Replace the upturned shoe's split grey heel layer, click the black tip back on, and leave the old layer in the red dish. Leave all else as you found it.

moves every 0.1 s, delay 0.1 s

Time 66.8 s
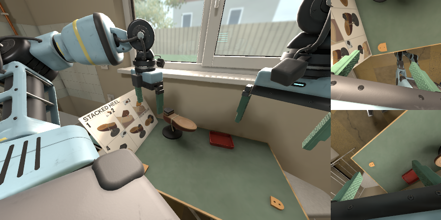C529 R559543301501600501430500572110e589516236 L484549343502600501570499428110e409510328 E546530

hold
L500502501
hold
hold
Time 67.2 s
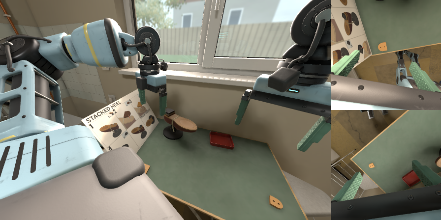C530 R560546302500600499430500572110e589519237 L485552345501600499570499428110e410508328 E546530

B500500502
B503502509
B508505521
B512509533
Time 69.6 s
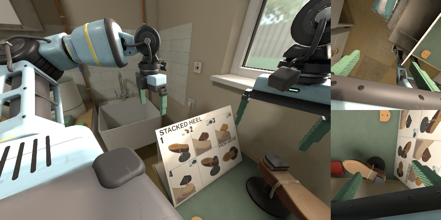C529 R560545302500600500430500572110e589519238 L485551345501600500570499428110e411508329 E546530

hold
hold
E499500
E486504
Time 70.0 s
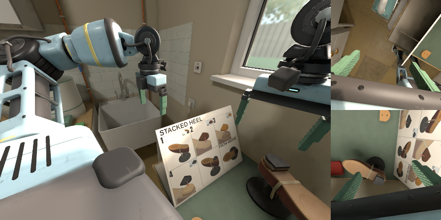C529 R560545302500600500430500572110e589519238 L485552345501600500570499428110e411508329 E546530

E461511
E428519
E396528
E372534
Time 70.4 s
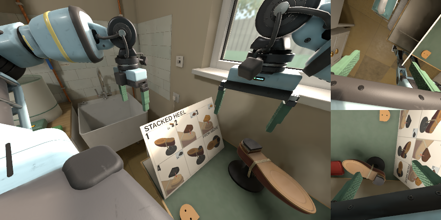C532 R544544313500600500418500557110e586518255 L463550340501600500582499443110e393507310 E535533

E358538
E355539
E363537
E384531
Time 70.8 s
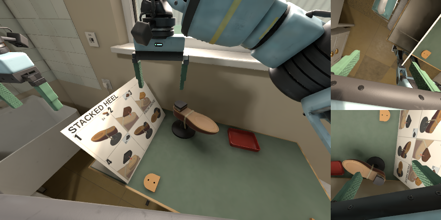C542 R488541325500600500400500500110e555514302 L405547301501600500600499500110e365504236 E500542

E416523
E451513
hold
hold
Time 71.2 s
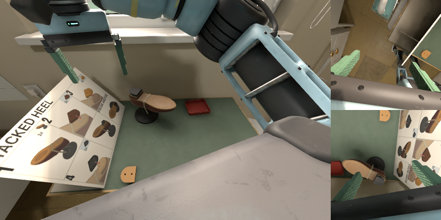C547 R455539317500600500406500465110e526513318 L386545264501600501594499535110e372502190 E480548

hold
hold
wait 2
R501506508500504500466e504498501
R501513516500511500500e508495501
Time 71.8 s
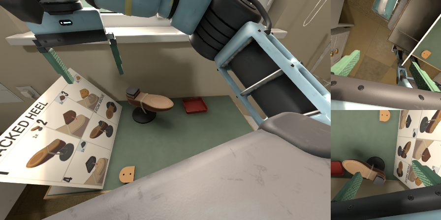C547 R454539316500600500407500464110e525513318 L386545263501600501593499537110e373502188 E479548

R502517522500523500500e510493501
R502519525500534500500e508495501
R502519526500539501500
R502518525500540501500
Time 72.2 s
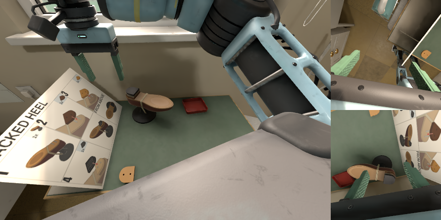C548 R455547326500600500400500503076e528511319 L386545263501600500593499537110e372502188 E479548

R502520525500540500500
R502519525500539500500
R502518525500539500500
R502519525500540500500
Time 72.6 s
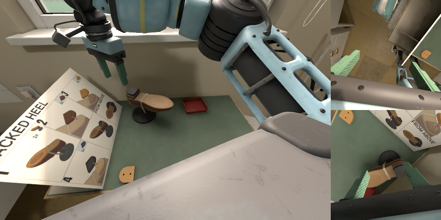C547 R455555337500600499420500559076e529514321 L386545263501600501593499537110e373502188 E479548

R502519524501540500500
R502519525501540500500
R502519525500539500500
R502519525500540500500
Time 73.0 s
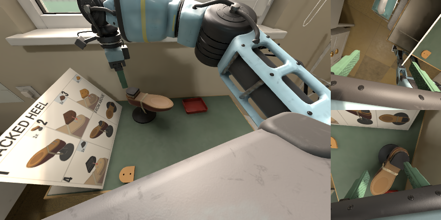C547 R456564348500600500468500595076e528518322 L386545263501600501593499537110e372502188 E479548

R502521524500540500500
R501522522501537500500
R501522515501526500500
R501520508500515501500
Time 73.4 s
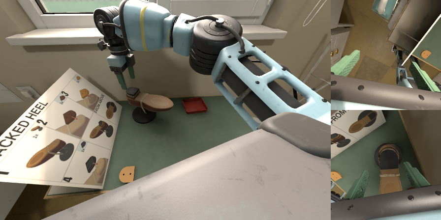C547 R457573358501600500524500597076e525523322 L386545263501600501593499537110e373502188 E479548

R501512503500507501500
R500504500
hold
hold
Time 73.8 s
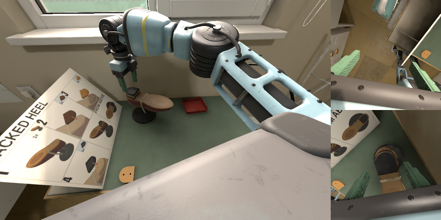C547 R457577359500600500533500594076e525526323 L386545263501600501593499537110e372502188 E479548

R500509500
R501518500
R502519500
R501514500
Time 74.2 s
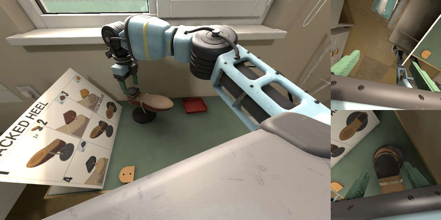C547 R457582359500600500533500594076e526528324 L386545263501600500593499537110e372502188 E479548

R500508500
hold
hold
R500500500500500500464
hold
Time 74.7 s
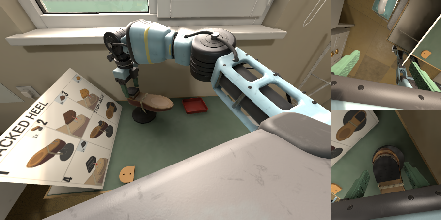C547 R457585359500600500533500594076e526530325 L386545263501600501593499537110e373502188 E479548

hold
hold
hold
hold
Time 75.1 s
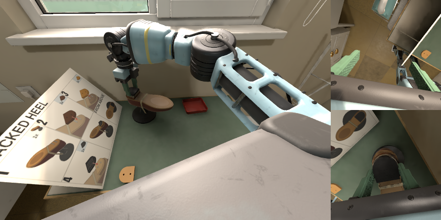C547 R457585359500600500533500594052e526530325 L386545263501600501593499537110e373502188 E479548

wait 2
R500496500
R500492500
R500485500
R500483498
R500487491e502488499
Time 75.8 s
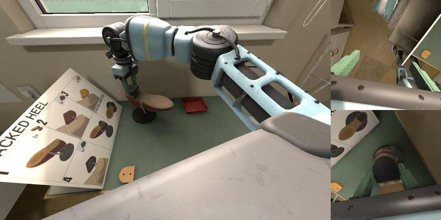C547 R457581359499600500533500594052e526528324 L386545263501600501593499537110e372502188 E479548

R499491481
R499500468
R498510458
R499519456
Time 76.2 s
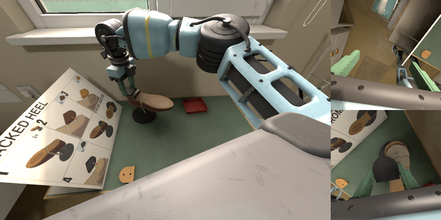C548 R457579348499600501533500594052e530523324 L386545263501600500593499537110e373502188 E479548

R499525459499500499500
R500532464
R501537467
R502539471
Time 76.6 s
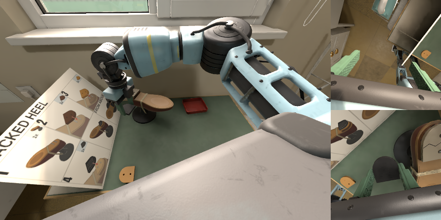C547 R457591331500600500533500594052e532525326 L386545263501600501593499537110e373502188 E479548

R503541473
R503541474
R503541475e494515500
R502536483e494514500
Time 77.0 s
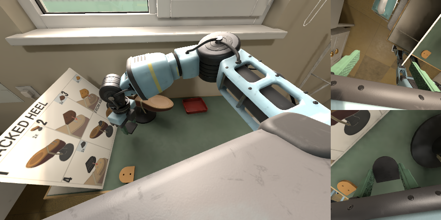C547 R458609319500600500533500594052e531532327 L386545263501600500593499537110e372502188 E479548

R501530490e495514500
R501523495
R500515499
R500511500
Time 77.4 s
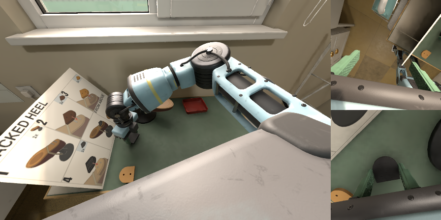C548 R458621315500600500533500594052e529538327 L386545263501600501593499537110e373502188 E479548

R500507501
R500504501
hold
hold
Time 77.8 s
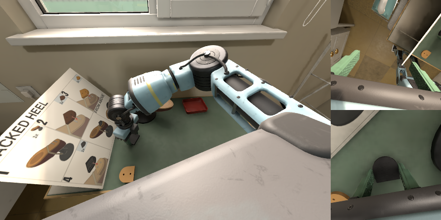C547 R458624316500600500533500594052e528540327 L386545263501600501593499537110e372502188 E479548

R500500501
hold
hold
R500500500
R500500500500500500524
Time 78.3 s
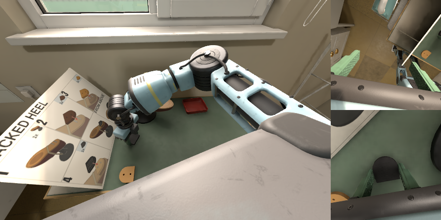C547 R458623316500600500533500594052e529539327 L386545263501600500593499537110e373502188 E479548

hold
hold
hold
hold
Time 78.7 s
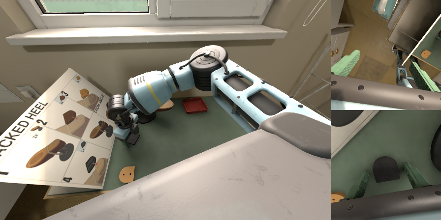C547 R458623316500600500533500594076e529539327 L386545263501600501593499537110e373502188 E479548

R500495500
R501488499
R501479500
R500472500
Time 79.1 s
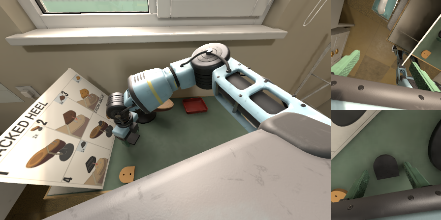C547 R459620315500600500533500594076e529538327 L386545263501600501593499537110e373502188 E479548

R500463500
R500456501
R500452505
R500452511
